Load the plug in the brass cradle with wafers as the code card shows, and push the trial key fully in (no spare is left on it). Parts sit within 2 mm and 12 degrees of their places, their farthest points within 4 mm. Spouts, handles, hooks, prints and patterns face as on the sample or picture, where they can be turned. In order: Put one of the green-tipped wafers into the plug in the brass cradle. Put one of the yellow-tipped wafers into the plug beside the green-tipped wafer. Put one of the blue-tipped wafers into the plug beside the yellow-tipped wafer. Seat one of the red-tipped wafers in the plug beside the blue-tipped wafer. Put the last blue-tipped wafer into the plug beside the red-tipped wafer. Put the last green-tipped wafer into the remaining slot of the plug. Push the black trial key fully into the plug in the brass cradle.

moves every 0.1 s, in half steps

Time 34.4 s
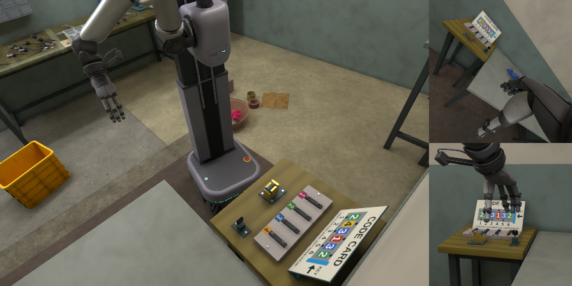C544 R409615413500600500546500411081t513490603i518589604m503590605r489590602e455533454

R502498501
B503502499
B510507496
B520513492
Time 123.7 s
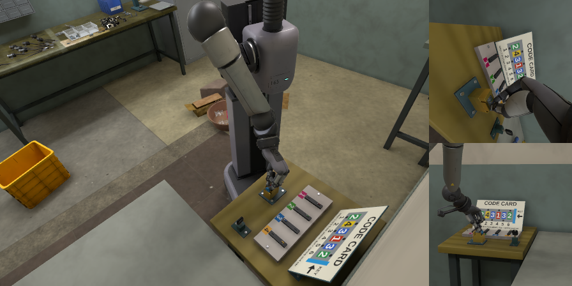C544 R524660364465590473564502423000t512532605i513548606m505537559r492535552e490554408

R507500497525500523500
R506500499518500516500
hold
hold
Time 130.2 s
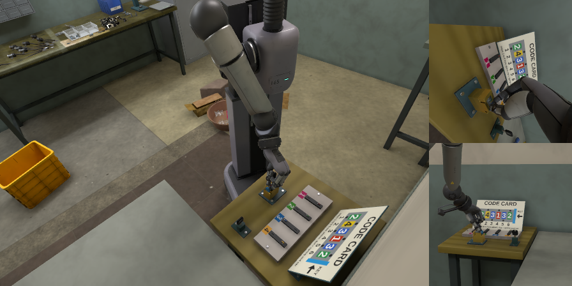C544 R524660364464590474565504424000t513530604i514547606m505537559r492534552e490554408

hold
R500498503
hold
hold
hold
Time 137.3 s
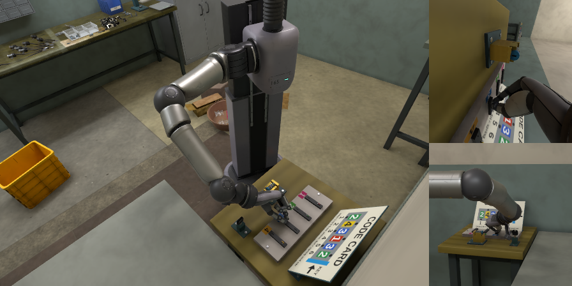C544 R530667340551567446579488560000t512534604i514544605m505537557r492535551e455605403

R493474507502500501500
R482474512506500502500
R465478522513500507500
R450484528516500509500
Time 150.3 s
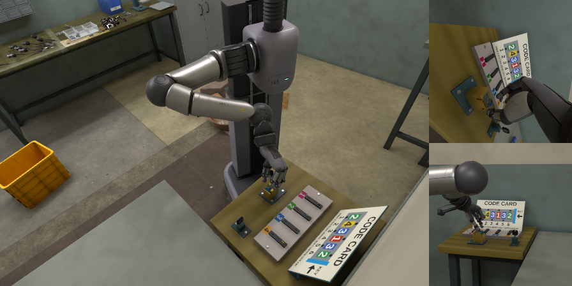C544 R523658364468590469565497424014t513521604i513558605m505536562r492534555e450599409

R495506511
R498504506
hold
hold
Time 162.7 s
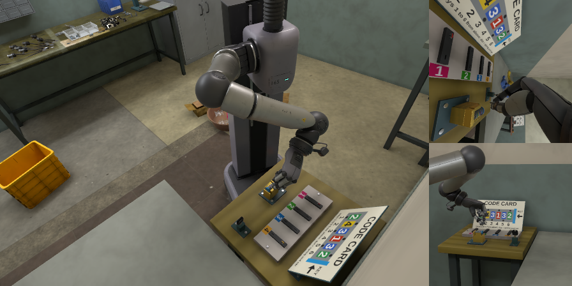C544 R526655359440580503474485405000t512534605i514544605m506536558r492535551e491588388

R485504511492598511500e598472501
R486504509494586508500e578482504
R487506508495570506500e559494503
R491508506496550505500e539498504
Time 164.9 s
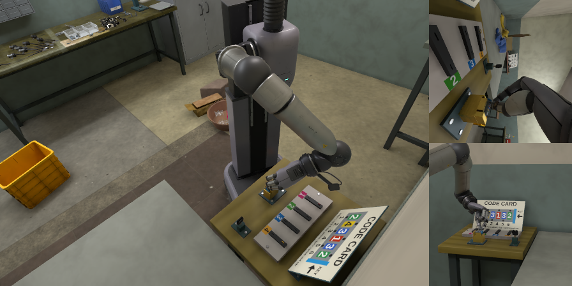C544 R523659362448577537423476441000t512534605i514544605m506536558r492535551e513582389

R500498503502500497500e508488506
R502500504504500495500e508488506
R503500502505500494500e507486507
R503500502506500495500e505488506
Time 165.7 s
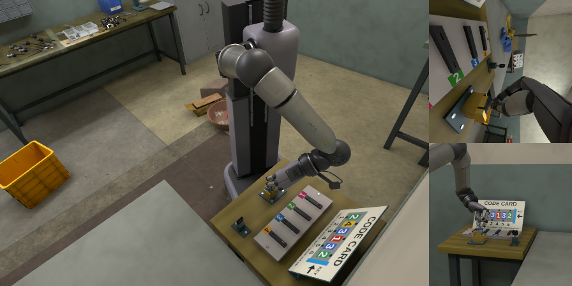C544 R524659362453578541422484439000t512534605i514544605m506536558r492535551e515579391

R499500502500500500500
R498500499498500503500
R498500499496500505500
R498498499496500505500
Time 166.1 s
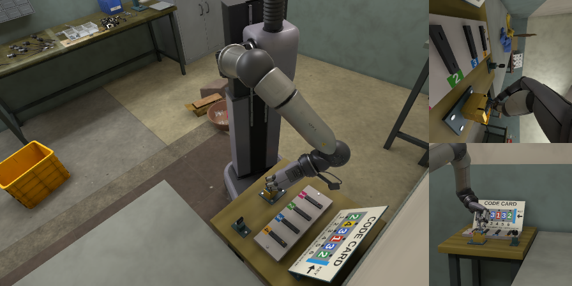C544 R523659362451577541422483440000t512534605i514544605m506536558r492535551e515579391

hold
hold
hold
R500500503
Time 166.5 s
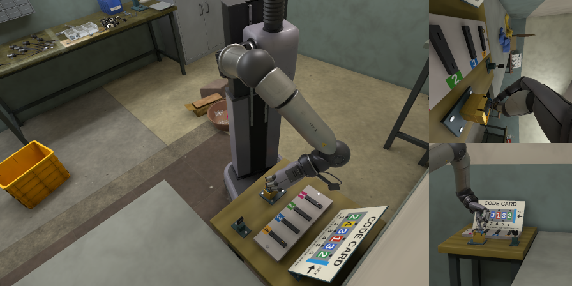C544 R523659362451577540422482440000t512534605i514544605m506536558r492535551e516579391

hold
hold
hold
hold
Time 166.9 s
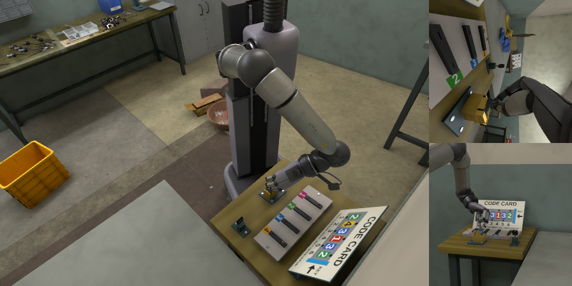C544 R523659362451577540422482440000t512534605i514544605m506536558r492535551e516579391

hold
R500500503
R499502504503500502500
R500502503508500506500e517508500
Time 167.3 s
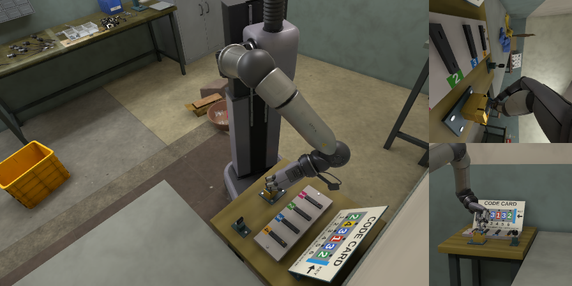C544 R523659362451577540422482440000t512535604i514544605m506536558r492535551e516579391

R500502503513500512500e529514501
R503502500519500518500e544520504
R504502498522500521500e553526506
R504502498520500517500
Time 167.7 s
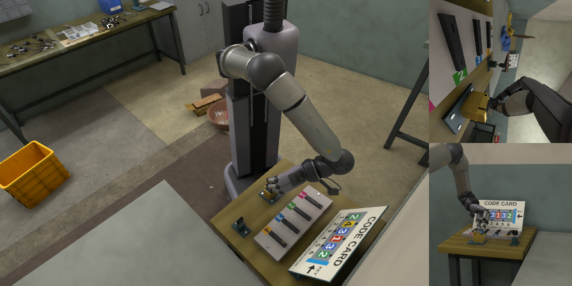C544 R523660362443567549424481438000t512535605i514544605m506536558r492535551e522582391

R503502500515500513500e535518506
hold
hold
hold
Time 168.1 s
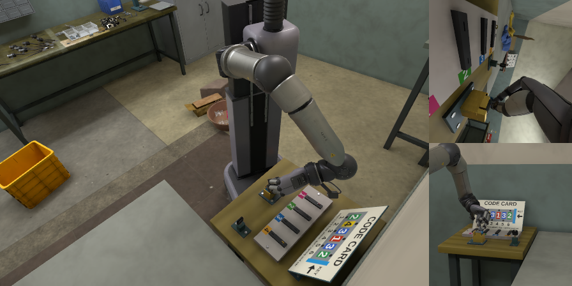C544 R523660362441562552425481437000t512535605i514544605m506536558r492535551e526584392

hold
hold
Rt501502499i500498499
Rt501500500i500500501
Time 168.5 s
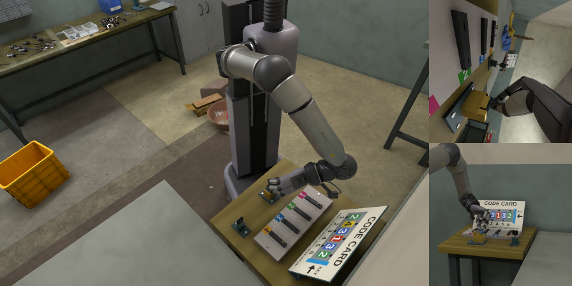C544 R523660362441562552425481437000t512534604i514545605m506536558r492535551e526584392

Rt500498500i500502500
Rt500497500i500503500
Rt500496500i500504499
hold
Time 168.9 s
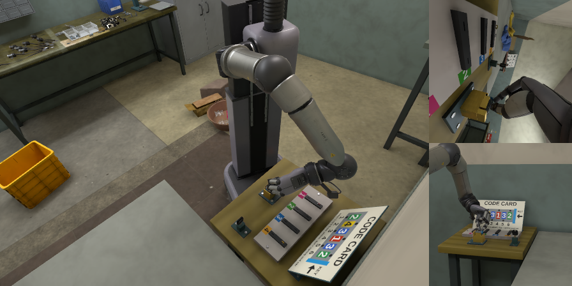C544 R523660362441562552425481437000t512532604i514548605m506536558r492535551e526584392

Rt500497500i499503500
Rt500497500i499501500
hold
Re509498504
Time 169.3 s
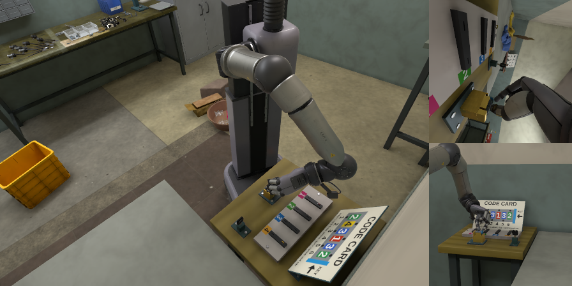C544 R523660362441562552425481437000t511530604i513549605m506536558r492535551e526584392

Rt501498501
Re516494509
hold
hold
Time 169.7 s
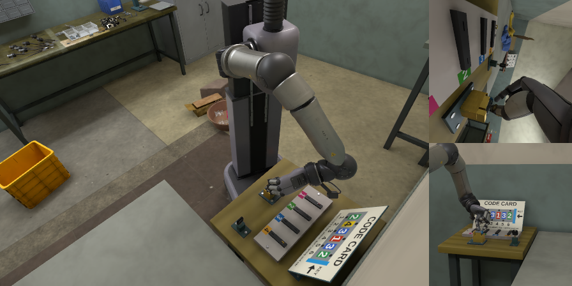C544 R523660362441562552425481437001t511529605i513549605m506536558r492535551e528584393

Rt502499500
hold
hold
hold
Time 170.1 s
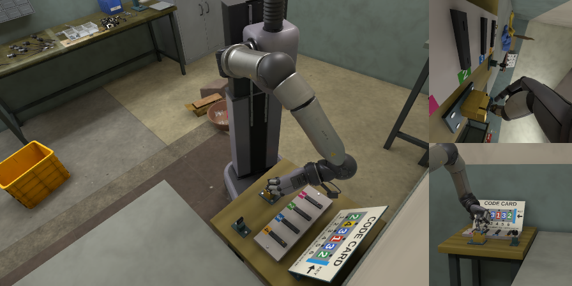C544 R523660362441562552425481437001t511529604i513549605m506536558r492535551e529584393

hold
Rt502499501
Rt502496501i500502500m500500501
R502494501t502488500i499509500m500500502r500499502
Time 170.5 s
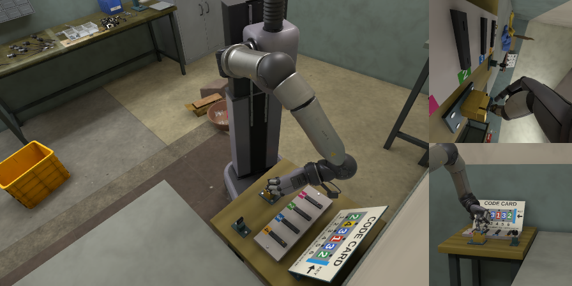C544 R523660362441562552425481437002t511529605i513550605m506536558r492535551e529584393

R500488503t503487500r500499503
R500482503501492498500t503487500m500500502r500499504
R502480504502482494500m500500502
R501482506503464490500t500498500
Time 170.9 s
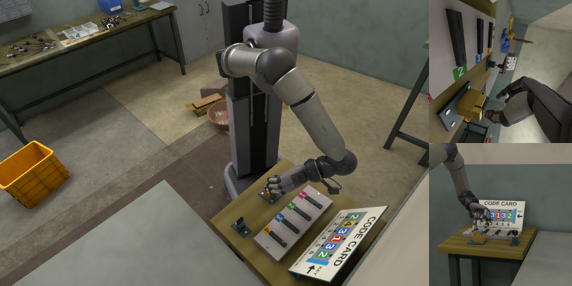C544 R523658362439562550427482434019t514516605i512558605m506536560r492534555e528581394

R501488508503450485500t499503500m500500502
R501492508504438481500t498505500
R501494508505434479500t499504500e466432527
R501496508506432477500
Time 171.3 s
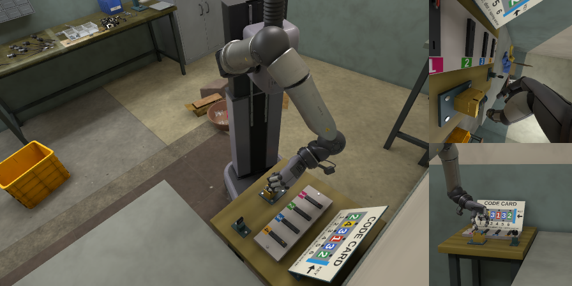C544 R523656362432568528455491411015t513519605i512558605m506536562r492534555e525570398

R500496510506430477500
R500496510506430477500e446444527
R499496509506430477500e440448526
R499498509506432477500e434456524
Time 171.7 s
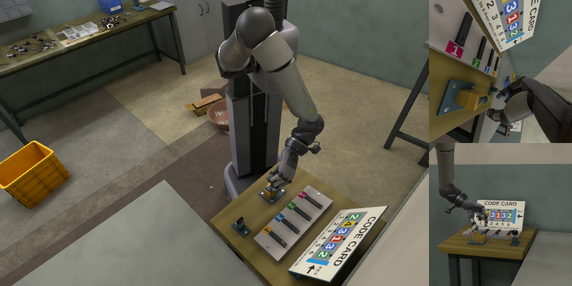C544 R523656362435575506488497401015t513520605i512558605m506536562r492534555e516560403

R497498508506432477500e429460523
R499498509507430480500e418468522
R499496509507430480500
R497498508506430477500
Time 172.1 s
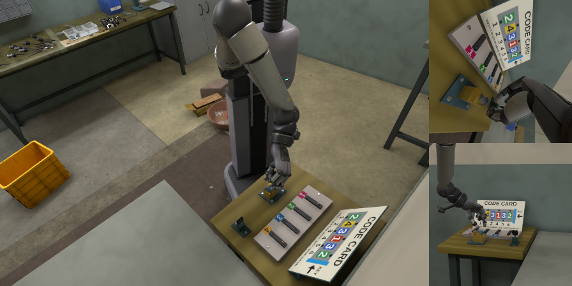C544 R523656363446583485527500404015t513520605i512558605m506536562r492534555e504554407

R497498508506432477500
R497500508504440481500
R498504506503452485500
R500506503501470491500
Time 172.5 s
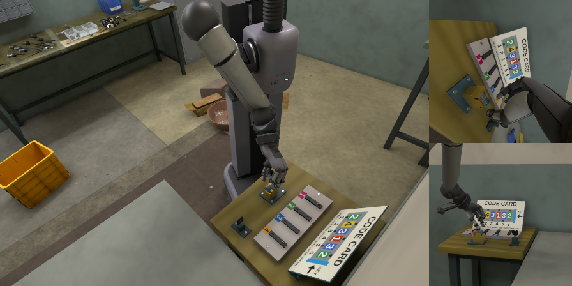C544 R522657363464589471559498419015t513520605i512558605m506536562r492534555e485555409

R502506501501484496500
R502504501
hold
hold
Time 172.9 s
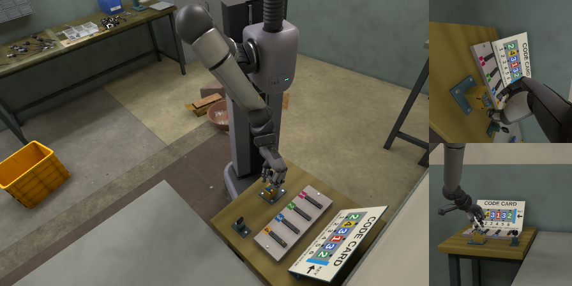C544 R523658363468590469565497424015t513520605i512558605m506536562r492534555e481556409

hold
hold
R508504496
R513508492
R513512492
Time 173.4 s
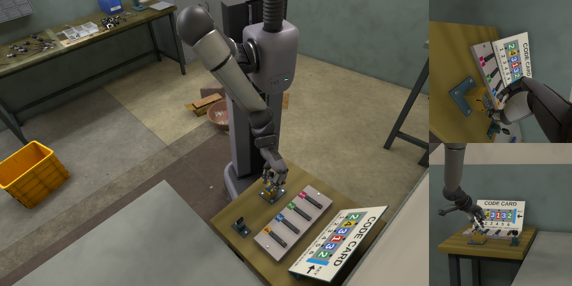C544 R523659362468590469564497424015t513520605i512558605m506536562r492534555e482557408

R509510494
R504506498
hold
R502500501
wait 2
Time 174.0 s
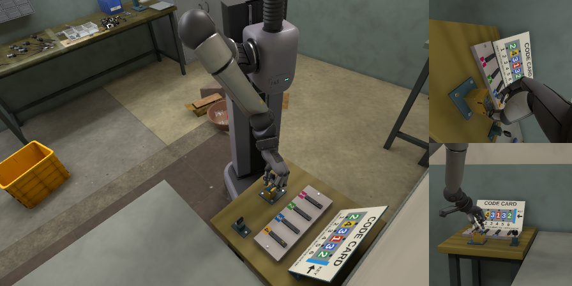C544 R524660362468590469564497424015t513520605i512558605m506536562r492534555e483559407

hold
R502500501
R503500500
R504500498
hold
R504498498
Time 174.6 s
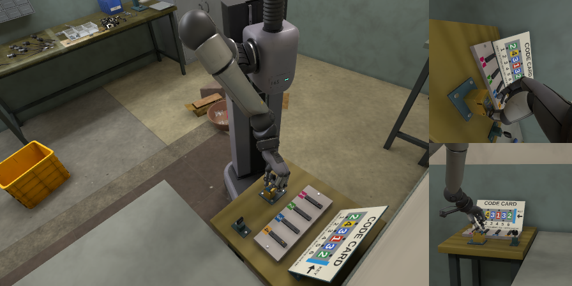C544 R524660361468590469564497424015t513520605i512558605m506536562r492534555e483559406

hold
R506496499
hold
hold
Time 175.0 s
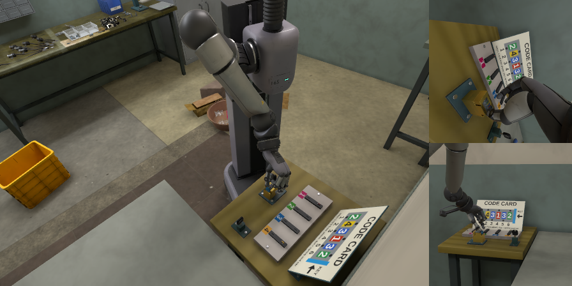C544 R525660361468590469564497424015t513520605i512558605m506536562r492534555e483559406

R503496500
R504496498
hold
R504498498
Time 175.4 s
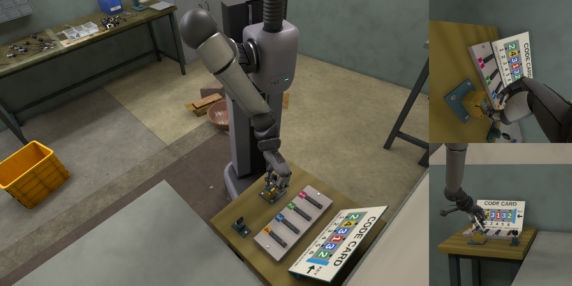C544 R525659361468590469564497424015t513520605i512558605m506536562r492534555e484558406

R503498500
R503496500
R500492503
R496490509
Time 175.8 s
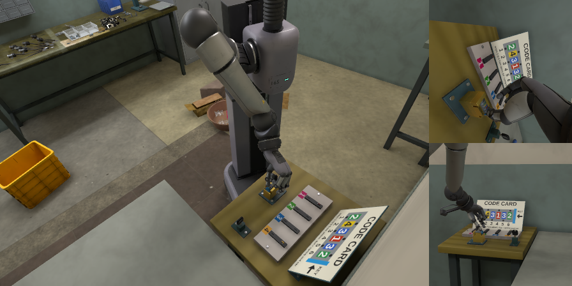C544 R525659360468590469564497424015t513520605i512558605m506536562r492534555e484558407

R492490514
R493492513
hold
R499498504
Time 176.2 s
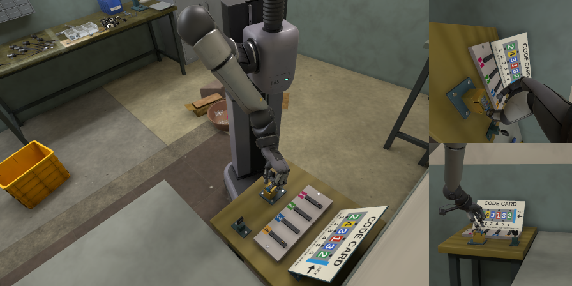C544 R524658362468590469564497424015t513520605i512558605m506536562r492534555e482557408

hold
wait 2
R500492500
R498486499498502499500
R491472499496508495500e492482521
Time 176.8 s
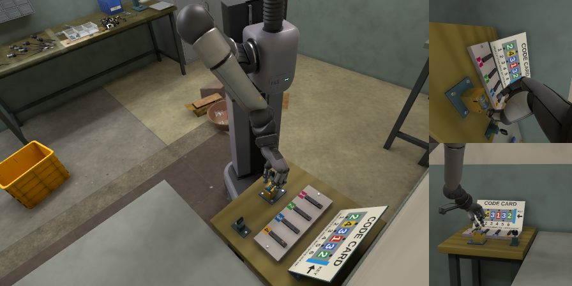C544 R524657362468590469564496423015t513520605i512558605m506536562r492534555e482556409

R484460498493514493500
R481456496491516491500
R484462496491514491500
R490476497495510494500
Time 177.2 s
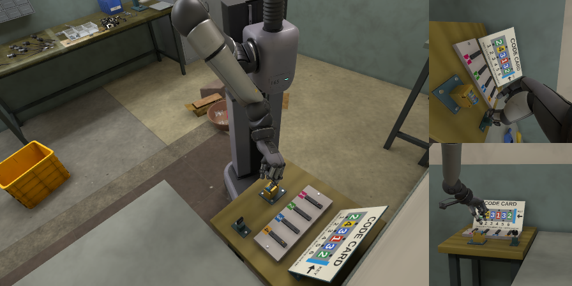C544 R521650361470590468557490419015t513520605i512558605m506536562r492534555e479553414

hold
hold
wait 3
Rt500499500i500502501m499500501
Rt500493501i500509502m499501510
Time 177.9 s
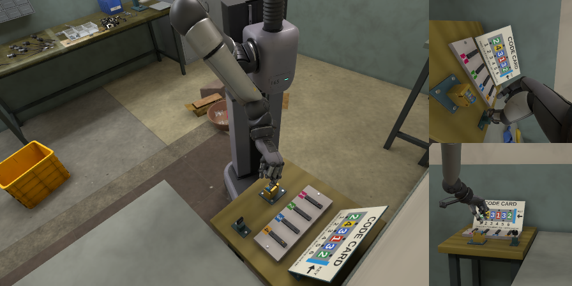C544 R520649361471590468556489418015t513520605i512559605m505536562r492534555e478553415

Rt500482501i504520501m498509527
Rt500474499i504523499m498533539
Rt500476498i506521498m500550532
Ri505513498m501540516
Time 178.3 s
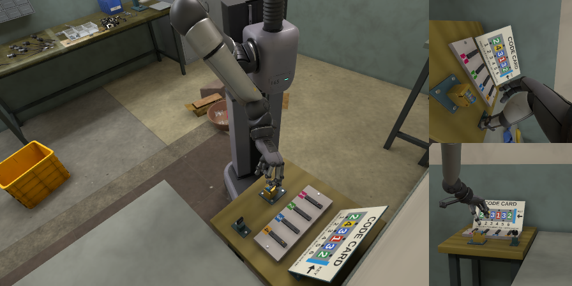C544 R520649361471590468556489418054t513500605i516580606m503553597r492534555e478553415

Rm502524503
Rm501510500
hold
hold
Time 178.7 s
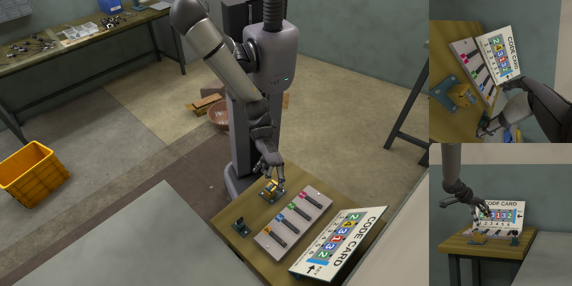C544 R520649361471590468556489418081t513490603i520589604m505588606r492534555e478553415

R495500494498498503500t500513502i500492501m500491500
R487500483496498509500t500516502i500488501m500489500
R475502467490494517500t500515500i500489500m500490499
R463502452487492525500t500510499m500489499
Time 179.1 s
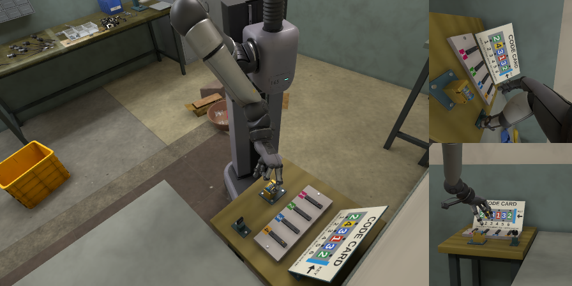C544 R518650359467588465557489419061t513504605i520576606m505579606r492534555e478553414

R451504438482488532500t500509500i500493499m500488500
R443506429482488536500t500514500i500489500m500488500
R443510432483488534500t500514500i500488500m501488500e513516475
R452514441485490528500t500511500i500488500m501488500
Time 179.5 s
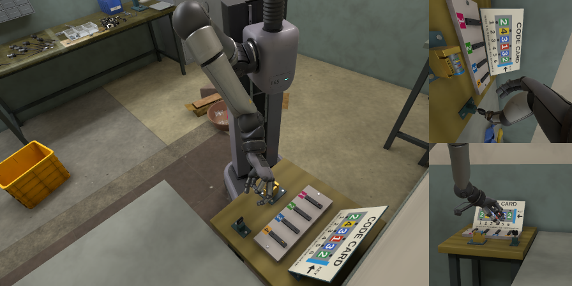C544 R508651347454577455564493424036t513517605i520566606m505565605r492534555e480555411

R463520456489492519500t500508500i500487500m500489500
R472524470493496513500t500502499i500497499m500499499e478534476
R481524482t500501500i500497500m500497500e460542481
R489522487t500502499i500498499m500498499e448546487
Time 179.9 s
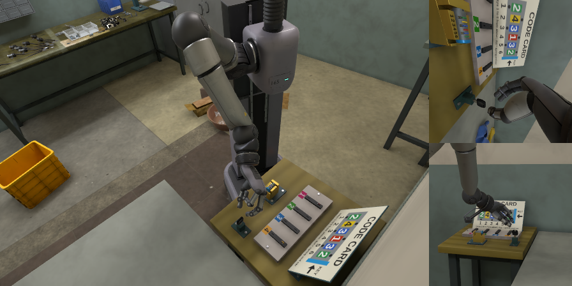C544 R503654341449570450567496426021t513523604i520557605m505557605r492534555e477561407

R493518493t501508498i500493499m500494499r500500499e453542491
R495512496t500499500i500499500m499500500r500500501e462532495
Rt500504499i500498500m500498500r500500499
R500502500t499498501i500501501m500500501r500500501
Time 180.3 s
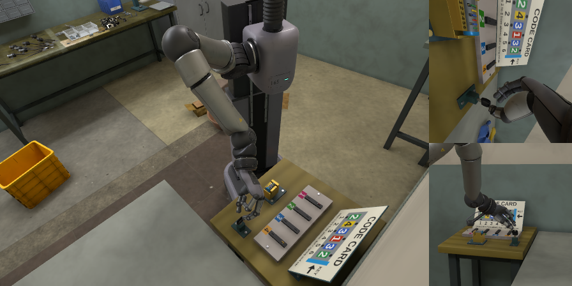C544 R501657340449570450567496426015t513526604i520554605m505554605r492534555e471566406

Rt500503500i500499500m500498500r500501500
Rt501509498i499495499m500495499r500500498
Rt500498501i500499500m500501500r500500501
Ri500501500r500500501
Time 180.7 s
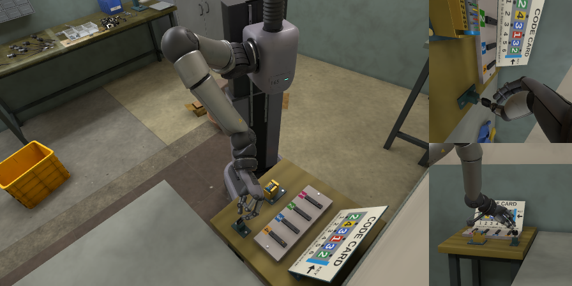C544 R501657339449570450567496426006t513532603i519550605m505551604r492534554e470567406

Rm500503501
hold
Rt500499500
hold
R502502501e487510501
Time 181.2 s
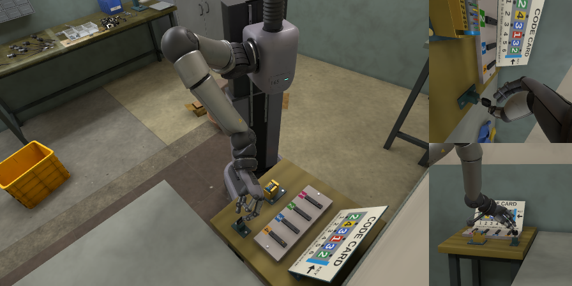C544 R501657339449570450567496426016t513525605i520553605m505554605r492534556e470567406

R500508500e471528499
R500518497500498500500e447556499
R497526493e422588503
R495526494500500500500e417600509
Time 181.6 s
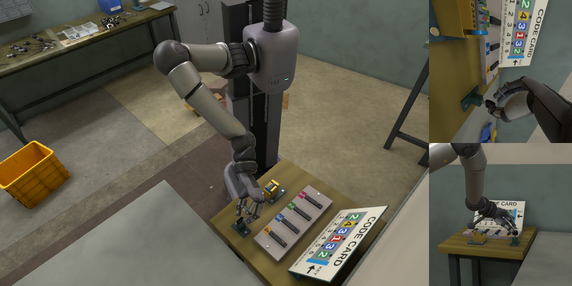C544 R501660339450570450568496427016t513525605i520553605m505554605r492534556e463574406

R492518494e431588514
R492508497e456560513
hold
R500500500
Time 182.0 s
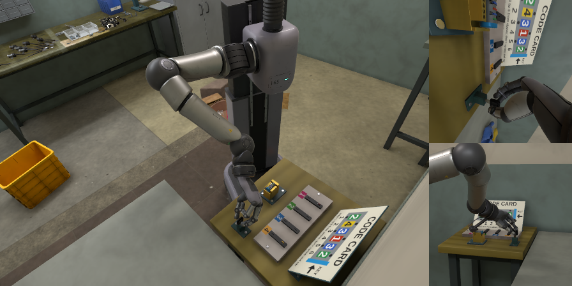C544 R500662338449570450567496426016t513525605i520553605m505554605r492534556e454586407

hold
hold
hold
Rt500505500i500497500m500496500
Rm500495500
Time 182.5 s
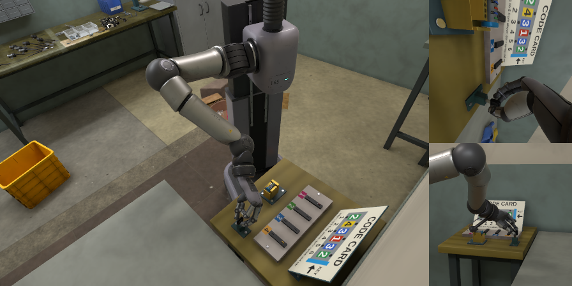C544 R500662338449570450567496426014t513526605i520553605m505553605r492534556e454586407

Rt500505500i500496500m500495500
Rt500505500i500496500m500495500
Rt500505500i500496500m500495500
Rt500505500i500496500m500494500
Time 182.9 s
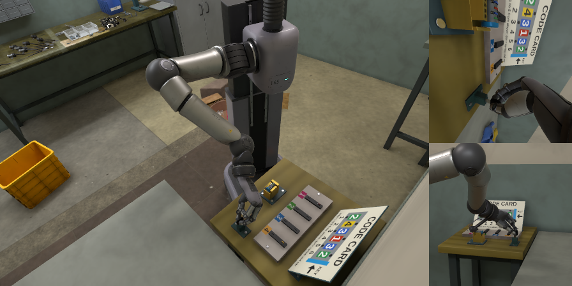C544 R500662338449570450567496426003t513531605i520548605m505547606r492534556e454586407

Rt500500499m500499499
Rt500508497m500497498r500500499
Rt501515494i499496498m499494496r500500497
Rt502519493i498494497m499492496
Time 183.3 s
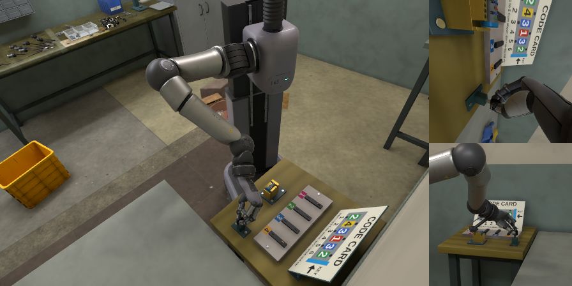C544 R500662338449570450567496426001t513533604i520547605m505546606r492534554e454586407

Ri498493497
Rm500491495r500500498
R502498501r500500498
Rr500500498
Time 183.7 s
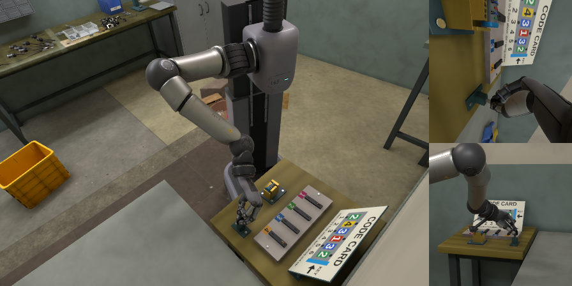C544 R500662338449570450567496426001t513533604i519547605m506546605r492534552e454586407

hold
Rr500500498
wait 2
R502496501r500501498
R502492501
R502484501
